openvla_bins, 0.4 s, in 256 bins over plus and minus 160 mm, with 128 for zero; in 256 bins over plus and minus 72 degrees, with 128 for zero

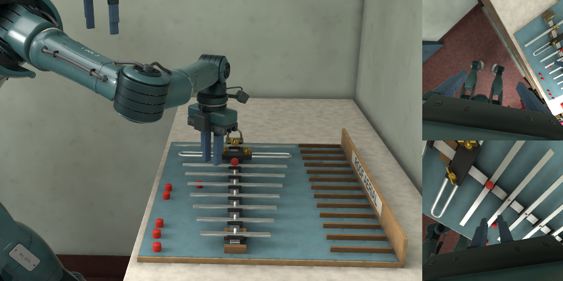R 2 40 1308, -1 94 34, 75 23 -62, 23. L -279 -292 1455, 0 94 34, 64 26 -72, 110. Base. Camera 564, 0 -94 -34

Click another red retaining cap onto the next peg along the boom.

111 141 117 128 81 110 52 128 128 128 128 128 128 255 128 128 128
